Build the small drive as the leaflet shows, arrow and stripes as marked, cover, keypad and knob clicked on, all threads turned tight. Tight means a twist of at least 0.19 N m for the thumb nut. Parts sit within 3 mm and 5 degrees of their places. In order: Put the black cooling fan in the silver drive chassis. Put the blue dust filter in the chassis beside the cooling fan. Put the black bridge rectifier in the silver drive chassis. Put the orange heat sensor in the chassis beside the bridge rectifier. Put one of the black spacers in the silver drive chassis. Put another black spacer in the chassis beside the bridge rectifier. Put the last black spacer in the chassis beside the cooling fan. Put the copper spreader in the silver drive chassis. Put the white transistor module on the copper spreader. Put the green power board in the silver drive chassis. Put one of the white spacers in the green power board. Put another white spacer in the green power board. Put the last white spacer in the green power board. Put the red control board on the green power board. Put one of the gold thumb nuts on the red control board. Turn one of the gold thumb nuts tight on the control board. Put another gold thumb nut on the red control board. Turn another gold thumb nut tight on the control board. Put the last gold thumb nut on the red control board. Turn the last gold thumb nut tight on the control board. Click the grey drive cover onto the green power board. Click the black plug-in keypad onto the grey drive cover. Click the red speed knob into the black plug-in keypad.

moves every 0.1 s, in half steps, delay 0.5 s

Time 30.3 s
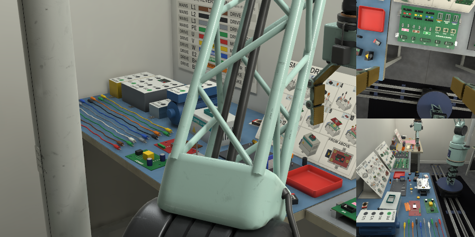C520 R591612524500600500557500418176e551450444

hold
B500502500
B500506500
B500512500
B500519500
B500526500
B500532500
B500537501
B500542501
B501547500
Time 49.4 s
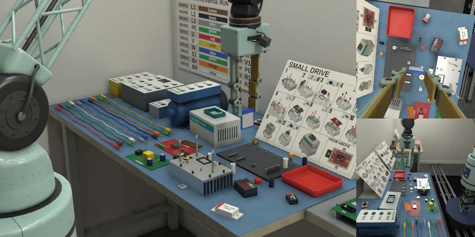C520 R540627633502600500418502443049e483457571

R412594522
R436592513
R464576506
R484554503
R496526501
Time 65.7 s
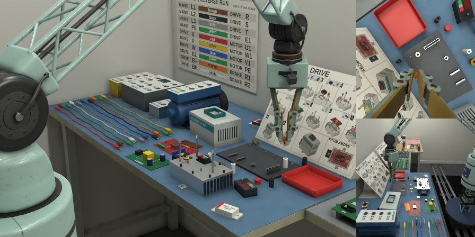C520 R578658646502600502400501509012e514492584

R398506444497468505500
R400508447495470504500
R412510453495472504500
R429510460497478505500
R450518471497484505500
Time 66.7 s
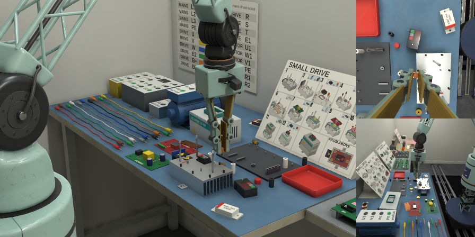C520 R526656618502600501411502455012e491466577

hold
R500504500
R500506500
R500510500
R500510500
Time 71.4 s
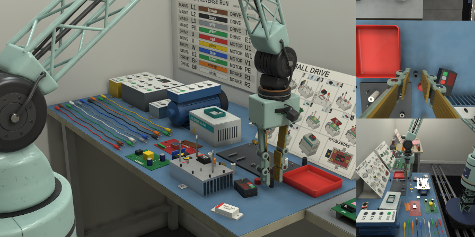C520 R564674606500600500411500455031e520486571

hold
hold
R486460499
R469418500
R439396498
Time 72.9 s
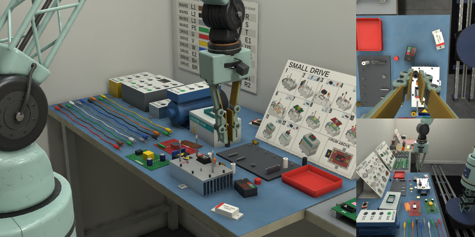C520 R529641605503600501411503455013e488454563

hold
R501504502
R501506502
R500510500
R500510500
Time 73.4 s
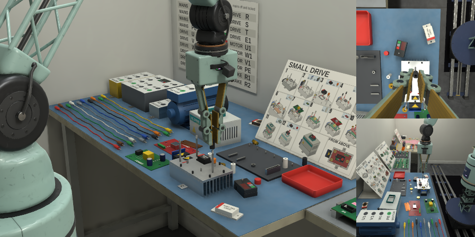C520 R521642605500600500411500455013e484453565

R500512500
R500512500
R500512500
R500512500
hold
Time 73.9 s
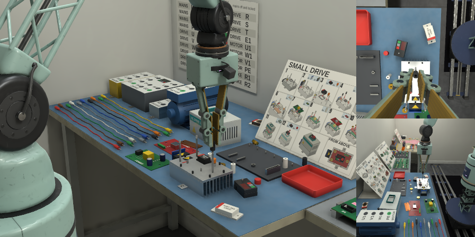C520 R521644605500600500411500455013e485454566

hold
hold
hold
R500518500
R500534500
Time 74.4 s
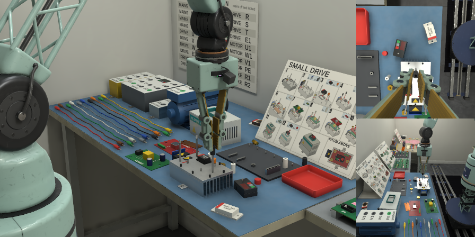C520 R521647605500600500411500455013e487456567

R500544500
R500540500
R500540500
R500538500
R500526500
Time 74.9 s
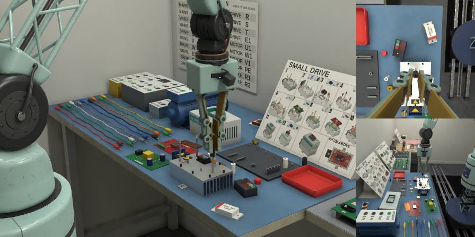C520 R521650605500600500411500455013e487457568

R500514500
hold
hold
R500502500500500500510
R500502500500500500507
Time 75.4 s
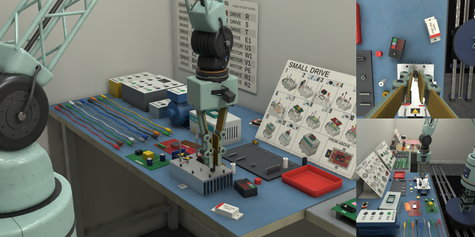C520 R521661605500600500411500455013e493465574

hold
hold
R500492500
R500460500
R500424500
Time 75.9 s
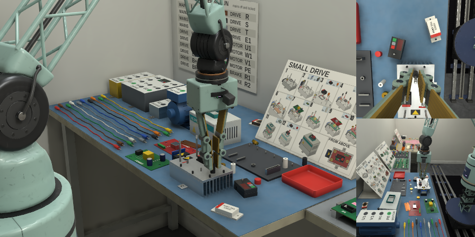C520 R521662605500600500411500455020e494466575

R500414500
R503432503
R512462505
R524484511
R549496525500498503500
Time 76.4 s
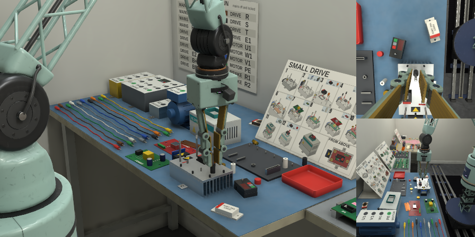C520 R521656605501600500411500455021e492464573

R570496535500496500510
R595494544500494500500
R610494552500494500500
R619496557502494499500
R618498556
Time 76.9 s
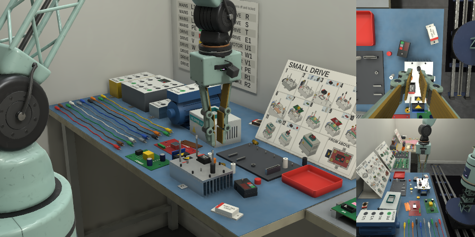C520 R525643607500600500411500455021e486454565

R620502555502496496500
R619512557502494496500
R615544556503494495500
R610576552503494495500
R598594547503494495500
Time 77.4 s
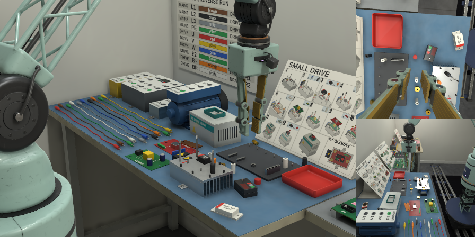C520 R552641621498600499413498450031e498464568

R584596540
R561580530504498492500
R539560520504498492500
R519532510
hold
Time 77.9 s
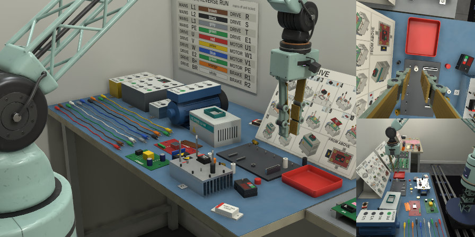C520 R583652635497600498416497446031e516487577

hold
hold
R498514501
R498526501
R498532501
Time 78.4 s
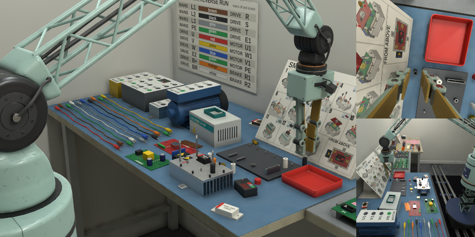C520 R595668641499600499417498444031e527508583

R500526500
R500516500
R500508500
hold
hold
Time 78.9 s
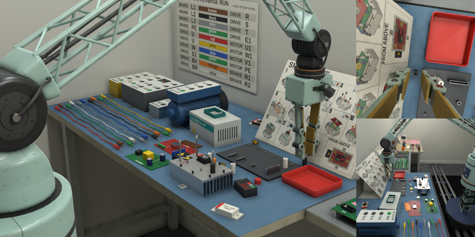C520 R595671641500600500417500444031e527509584

R500500500500500500478
hold
hold
hold
hold
hold
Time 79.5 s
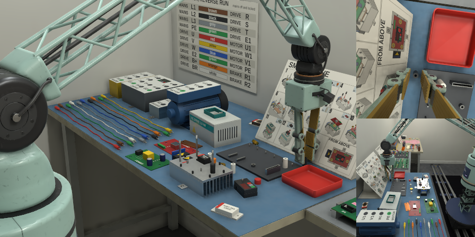C520 R595674641500600500417500444031e528511584

R500500500500500500494
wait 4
R487460497
R469418497
R442394496
R419404496
R393408492
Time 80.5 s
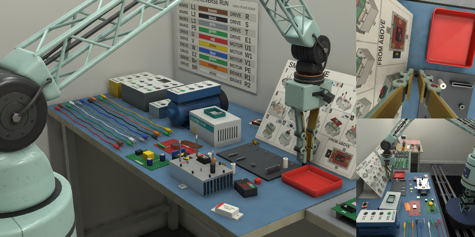C520 R595675641500600500417500444014e528511584

R373406490
R366424488
R365446489
R365474489
R363494491
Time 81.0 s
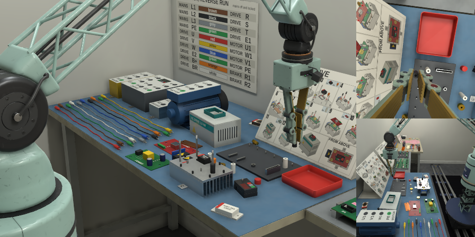C520 R581653640502600501417502444014e512485579

R365508489
R367510490
R384510491
R404510493
R434518495
